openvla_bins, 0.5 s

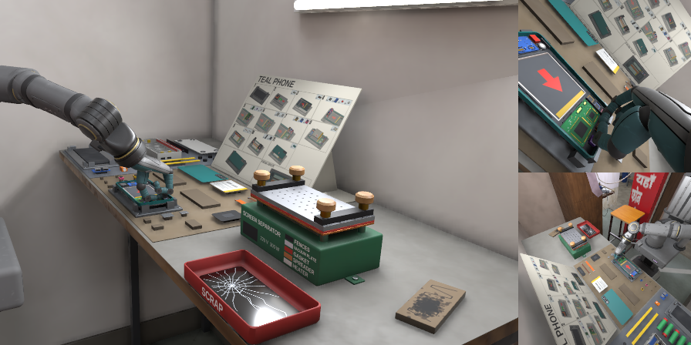R -212 62 999, 0 96 29, 83 -16 53, 0, tips 14 33 89, 17 43 91, 5 37 57. Base. Camera 353, 4 -96 -26

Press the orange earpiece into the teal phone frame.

127 135 130 128 125 127 0 130 140 121 130 118 121 128 128 127 128 128 128
